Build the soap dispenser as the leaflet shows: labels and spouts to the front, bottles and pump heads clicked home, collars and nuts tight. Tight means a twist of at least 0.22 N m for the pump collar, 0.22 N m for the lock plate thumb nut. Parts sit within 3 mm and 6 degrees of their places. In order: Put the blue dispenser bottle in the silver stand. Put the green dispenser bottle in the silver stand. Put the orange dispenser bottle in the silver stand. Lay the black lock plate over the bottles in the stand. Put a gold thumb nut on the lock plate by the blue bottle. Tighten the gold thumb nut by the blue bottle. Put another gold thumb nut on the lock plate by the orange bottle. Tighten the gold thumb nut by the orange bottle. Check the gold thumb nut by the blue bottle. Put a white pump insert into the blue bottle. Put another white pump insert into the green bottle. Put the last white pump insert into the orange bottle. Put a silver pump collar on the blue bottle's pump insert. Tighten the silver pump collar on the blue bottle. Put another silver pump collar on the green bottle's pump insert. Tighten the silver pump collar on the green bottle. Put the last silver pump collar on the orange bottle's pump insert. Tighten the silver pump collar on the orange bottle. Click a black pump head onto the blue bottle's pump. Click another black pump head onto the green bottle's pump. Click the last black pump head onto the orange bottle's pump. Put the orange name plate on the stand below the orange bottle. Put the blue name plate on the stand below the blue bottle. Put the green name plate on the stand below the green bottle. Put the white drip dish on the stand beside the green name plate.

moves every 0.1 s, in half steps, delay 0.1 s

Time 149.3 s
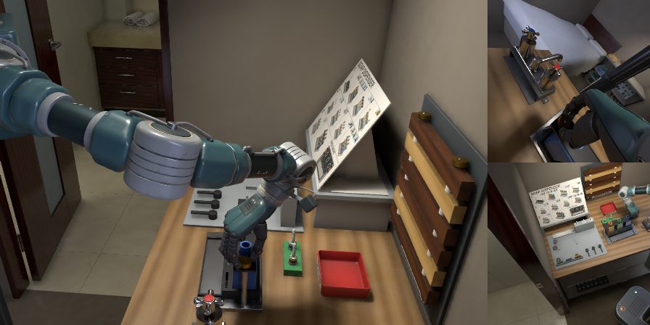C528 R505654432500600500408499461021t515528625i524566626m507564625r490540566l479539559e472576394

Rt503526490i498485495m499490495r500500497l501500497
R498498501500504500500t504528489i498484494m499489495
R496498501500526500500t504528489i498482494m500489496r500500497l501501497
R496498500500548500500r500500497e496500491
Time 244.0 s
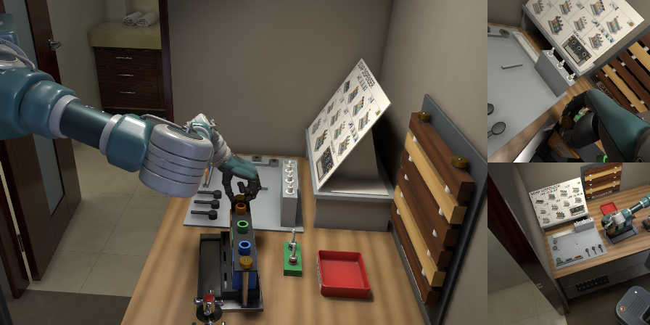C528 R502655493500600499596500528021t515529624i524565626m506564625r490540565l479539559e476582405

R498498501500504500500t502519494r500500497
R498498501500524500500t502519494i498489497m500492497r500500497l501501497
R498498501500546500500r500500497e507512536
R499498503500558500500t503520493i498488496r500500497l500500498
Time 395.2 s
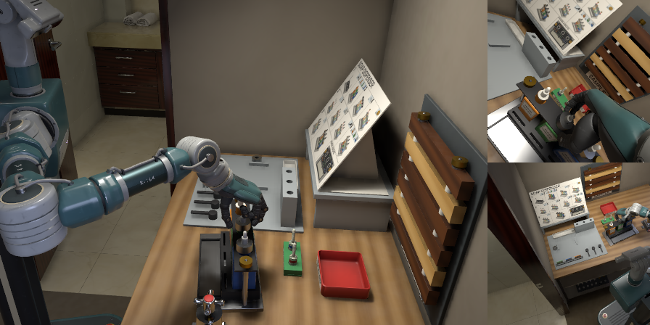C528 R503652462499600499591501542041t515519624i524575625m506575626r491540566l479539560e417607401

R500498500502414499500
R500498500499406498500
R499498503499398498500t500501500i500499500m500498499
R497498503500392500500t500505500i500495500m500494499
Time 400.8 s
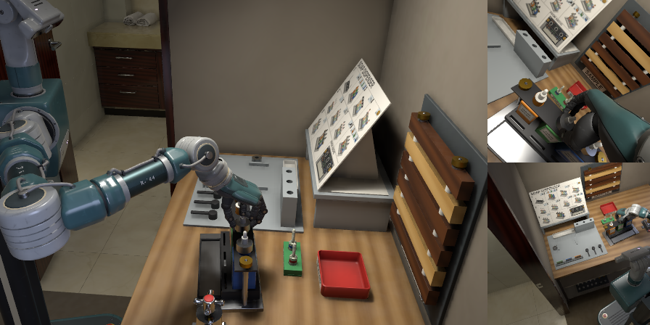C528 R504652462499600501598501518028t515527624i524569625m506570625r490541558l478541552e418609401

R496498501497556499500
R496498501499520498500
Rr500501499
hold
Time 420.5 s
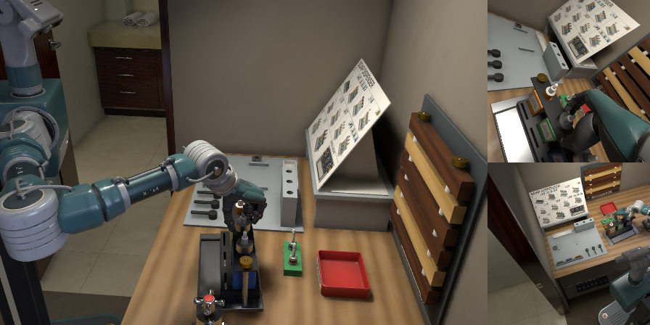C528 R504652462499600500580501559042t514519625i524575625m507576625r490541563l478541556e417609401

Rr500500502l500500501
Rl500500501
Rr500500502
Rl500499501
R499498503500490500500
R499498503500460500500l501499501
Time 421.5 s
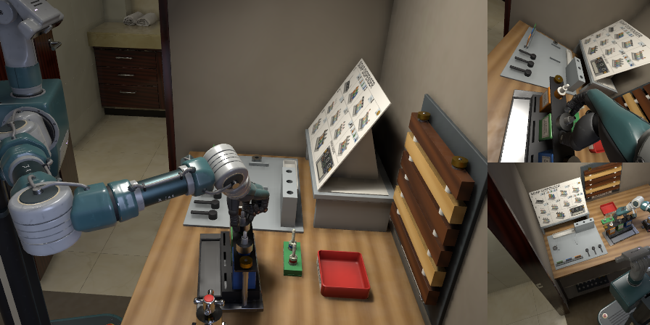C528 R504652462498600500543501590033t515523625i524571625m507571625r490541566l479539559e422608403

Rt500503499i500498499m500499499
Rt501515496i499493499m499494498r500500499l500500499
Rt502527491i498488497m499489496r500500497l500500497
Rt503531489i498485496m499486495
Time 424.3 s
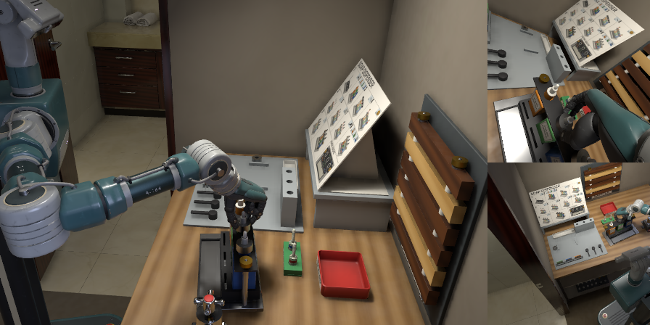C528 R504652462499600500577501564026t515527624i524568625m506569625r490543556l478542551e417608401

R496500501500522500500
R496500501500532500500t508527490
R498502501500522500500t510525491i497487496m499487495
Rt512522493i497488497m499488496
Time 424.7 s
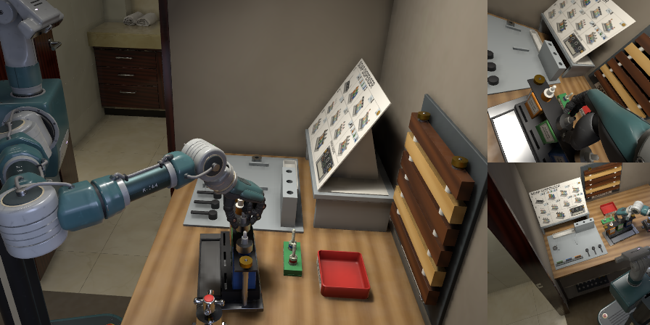C528 R504652462499600500585500553026t512527624i525568625m506569625r490543556l478542551e417608401

Rt513520494i497490497
Rt513519494m500489496
Rt509513497i498494498m500493498
Rt502503500i500498500m500498500
R498500501t499500500i500501500m500501500
Rt499499500i500502500m500501500
Rt500499500i500502500m500502500
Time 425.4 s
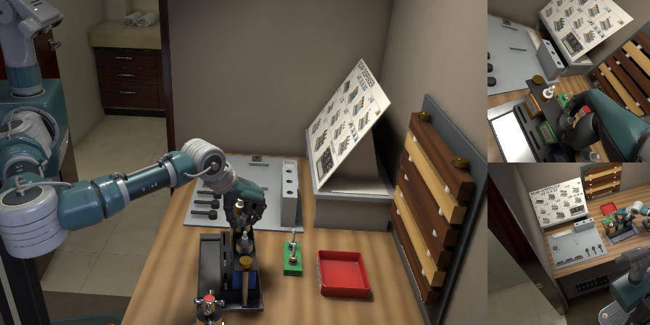C528 R504652462499600500586501551030t511525624i525570625m506571625r490543556l478542551e417608401

Rt500498500i500502500m500503500
Rt501492500i499506500m500507500r500499502l500499501
Rt503493500i499507500m500505500r500500504l501498505
Rt503495500i499505500m500502500r500499504l500499503
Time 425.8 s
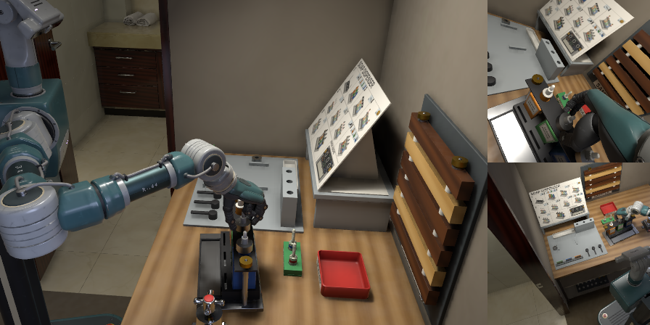C528 R504652462499600500586501551040t512520624i525574625m506576625r490542557l478542552e417608401

Ri499500500l501497504
Rt501500500r500497504l501498503
Ri500499500r500498504l501499504
Rr500499505
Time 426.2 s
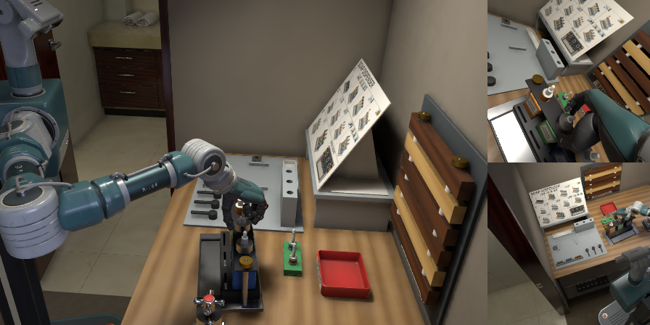C528 R504652462499600500586501551044t514517624i524576625m506576625r490540563l479539558e417608401

Rr500500502
Rr500500502l500500501
hold
R496492501t501499500i500501500m500501500
R496474501
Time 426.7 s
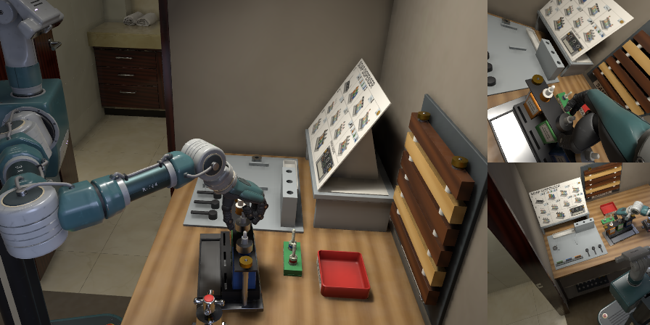C528 R504652462499600500586501551044t515517624i524576625m506576625r490540566l479539559e417608401

R498454505i500501500
R499436515500502500500
R502430533500504500500
R505442564503506501500
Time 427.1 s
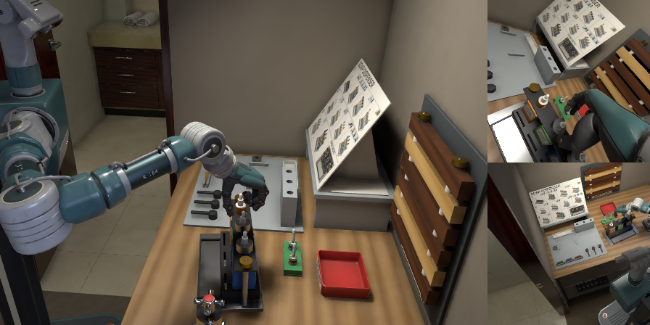C528 R504639465499600500587501550045t515517624i524577625m506577625r490540566l479539560e420605402

R508460593505508502500
R511472613505508502500e561466548
R513486624505508502500e567466558
R511506624505510502500e566476563
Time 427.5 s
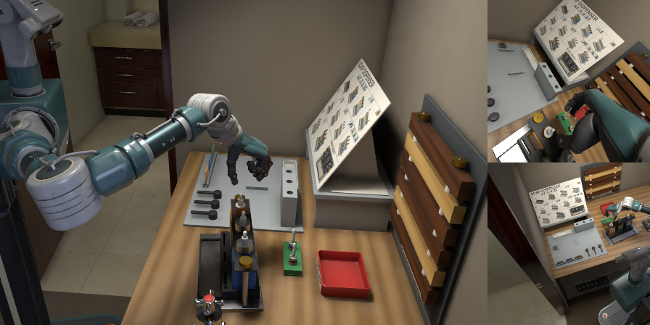C528 R507633488497600504590501544045t515517624i524577625m506577625r490540566l479539560e433598413

R511524624508510503500e563486566
R510534622507510502500
R511538620507510502500
R509540621507510502500
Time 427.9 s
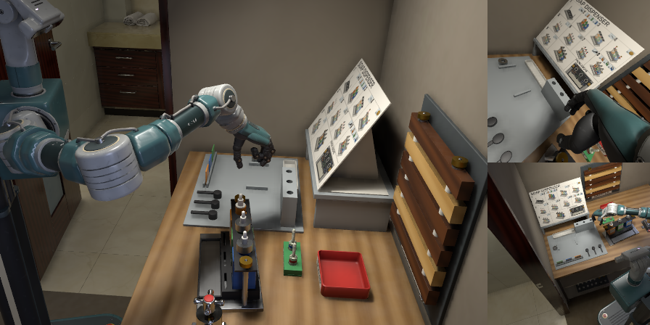C528 R510640515496599509593501537045t515517624i524577625m506577625r490540566l479539560e447596428

R511542620505510502500e553504589
R510544618505510502500e549506595
R510546618506510500500e543514597
R508550617506510500500e538524599
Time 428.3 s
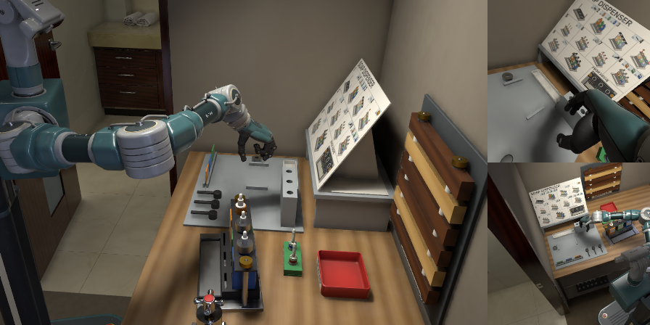C528 R513650540495599513595501530045t515517624i524577625m506577625r490540566l479539560e458597449

R510550616506510500500e531526604
R511552613507510502500
R510554612507510502500
R509554610506508500500
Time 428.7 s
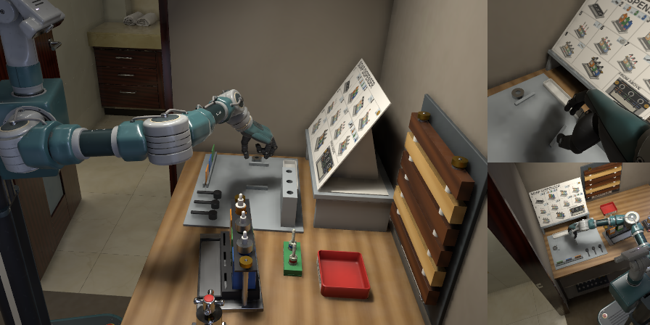C528 R515660562494598518597501524045t515517624i524577625m506577625r490540566l479539560e463602466

R509550602506508498500e498536603
R506540577504506499500
R503524548504504499500
R500510522
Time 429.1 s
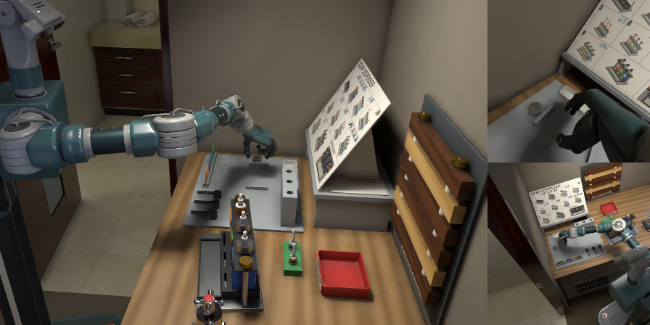C528 R517670583495598522598501519045t515517624i524577625m506577625r490540566l479539560e463610490

hold
hold
hold
hold
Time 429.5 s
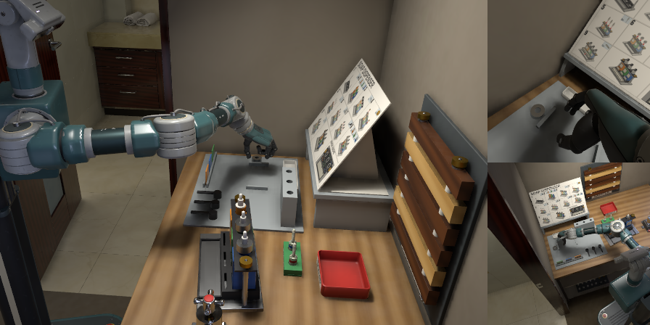C528 R517671583496597522598500519045t515517624i524577625m506577625r490540566l479539560e463611491

hold
B501506500
B504519501
B506533501
B507540502
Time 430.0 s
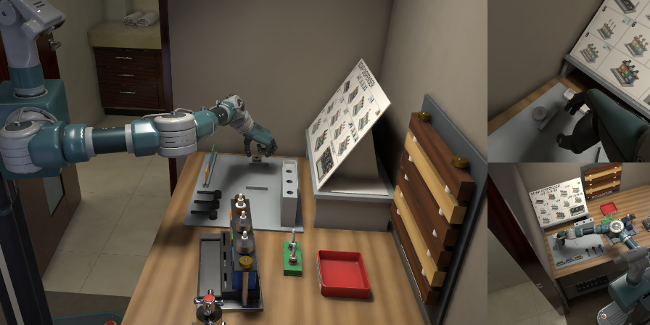C528 R517670587496597523598500519045t515517624i524577625m506577625r490540566l479539560e463611494

B506536502
B504521501
hold
hold
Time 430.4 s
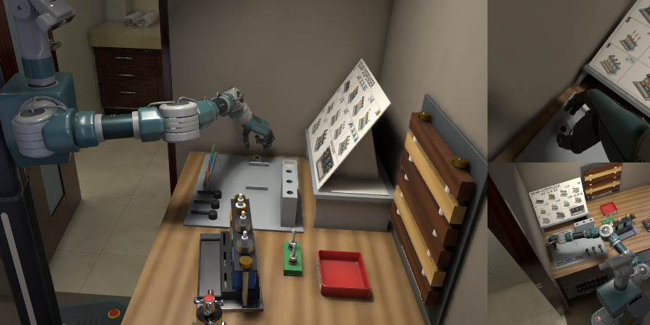C528 R517671604496598521598500520045t515517624i524577625m506577625r490540566l479539560e463611509

hold
hold
hold
hold
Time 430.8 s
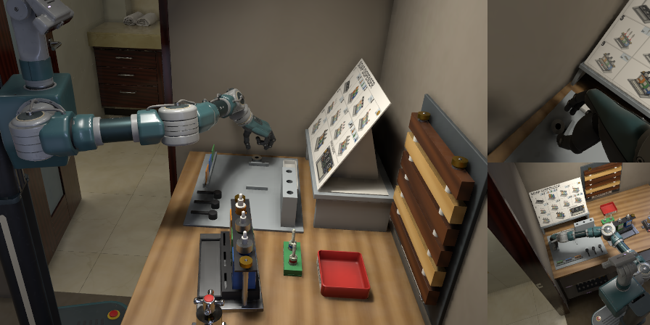C528 R517671601496597522598500519045t515517624i524577625m506577625r490540566l479539560e463611508

R498500501
hold
hold
hold
R497514503
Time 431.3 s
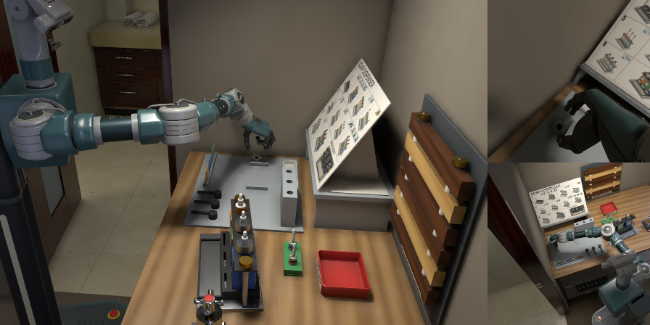C528 R517671601496597522598500519045t515517624i524577625m506577625r490540566l479539560e463611508

R498528505498500501500e499512515
R498522505
hold
hold
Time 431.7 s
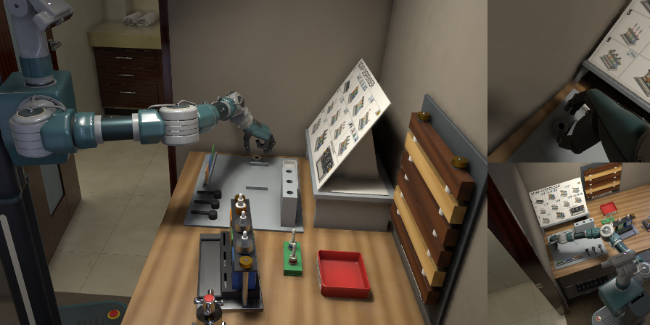C528 R517675602495598522598501519045t515517624i524577625m506577625r490540566l479539560e463612510

R496498501
R496502501
R498518501
R497534499t500503500i500497500m500497500
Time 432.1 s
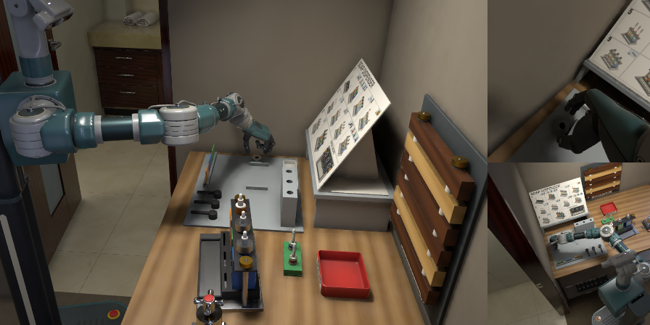C528 R517675602495598522598501519045t515517624i524577625m506577625r490540566l479539560e463612510

R497540499t500509500i500492500m500491500
R498534501t500503500i500499500m500499500
R498520501t500511498i499495499m500495498r500501498l500500499
Rt500502500i500496500m500496500r500501500l501500500
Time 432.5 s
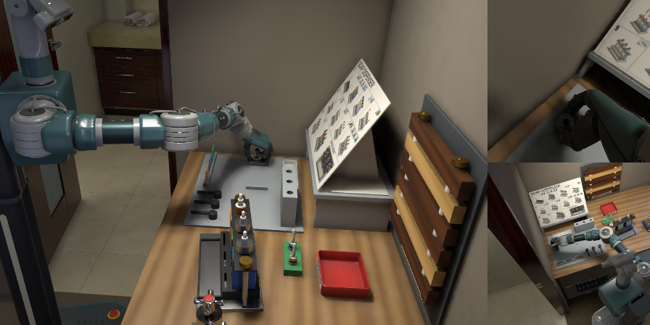C528 R517683602495598522598501519035t515523624i524573625m506572625r490540566l478539559e462618511

Rt500503500i500496500m500496500
Rt500503500i500499500m500499500
Rt501515496i499497499m500497498r500500498l500501498
Rt502524493i499492498m500492497r500500497l500500497
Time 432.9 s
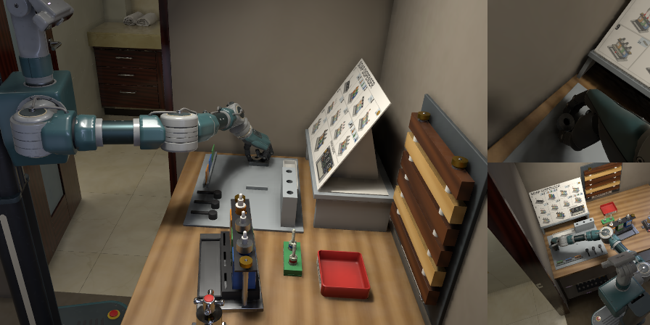C528 R517683602495598522598501519030t515525624i524571625m506570625r490541566l479539559e462618511

Rt502523492i499489497m499490496
Rt502522493i499487497m499487496r500500497l501500497
R496496501i498486497r500500497
R496480500m500487496l501501498
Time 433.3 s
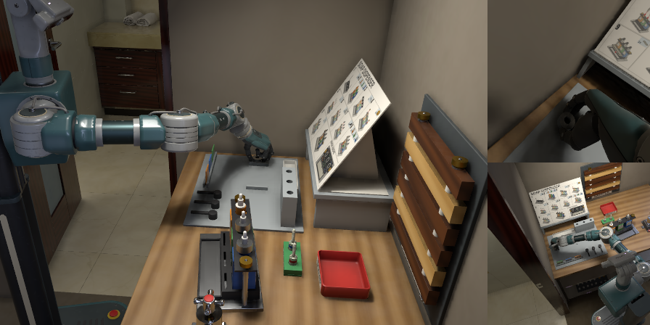C528 R517683602495598522598501519028t516527624i524570625m505570625r490541562l479539555e462618511

R495462498t502522493i498488497r500500497l500500498
R490450485499494498500e505468474
R477446468500486500500t502523493r500501497l500500498
R463444441500476500500
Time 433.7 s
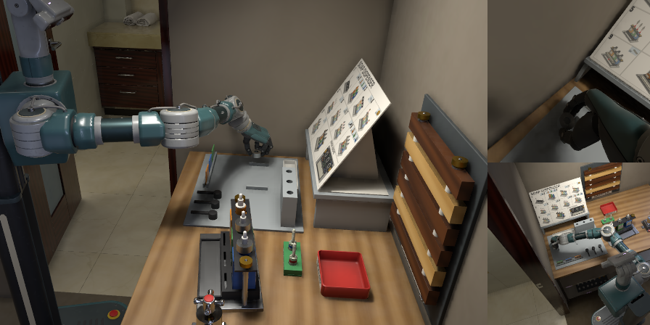C528 R515674598495598521597500524028t516527624i524570625m506569625r490541559l479540553e464611504

R452448418500466500500e503468383
R449450404500460500500m500489496r499501498l500501499e494466376
R449450400500458500500
R453450398501458502500
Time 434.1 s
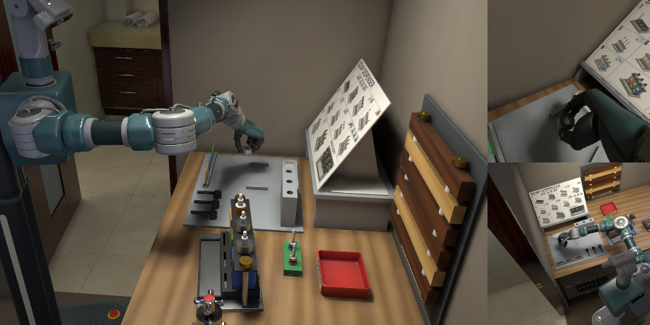C528 R506664581490598519589500546028t516527624i524569625m506569625r490542557l479540552e463605485

R459452398499458503500
R464456400498458501500t501523492r500501499l500501499
R470458404500458500500
R477460404501458502500e462510422
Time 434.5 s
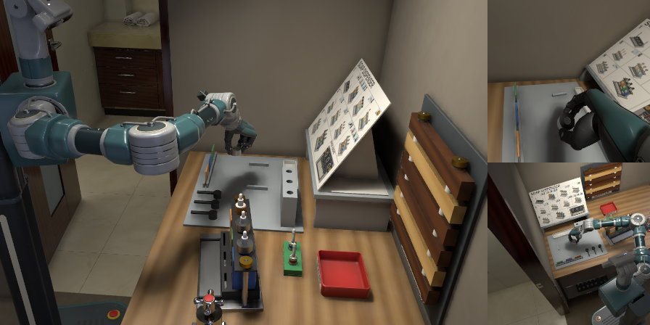C528 R497653557484598515568500573028t515527624i524569625m505569625r490543556l478542551e454604455

R481464400499458503500e461508431
R486464396498458501500e463510441
R491464392498456501500e466516451
R497464390500454500500e470510460
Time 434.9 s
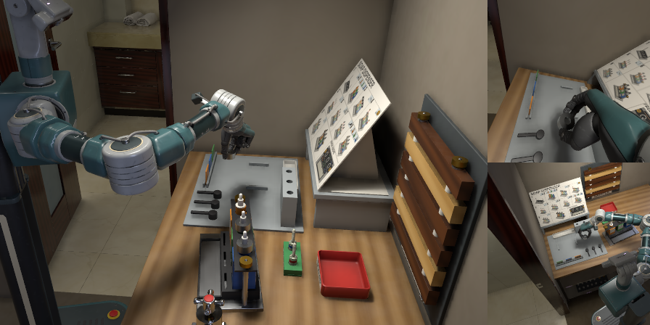C528 R494645534480598509542501591027t515527624i524569625m505569625r490543556l478542551e446606442

R502466386501454502500
R509468383499454503500
R516470383498454501500
R522474383498454501500
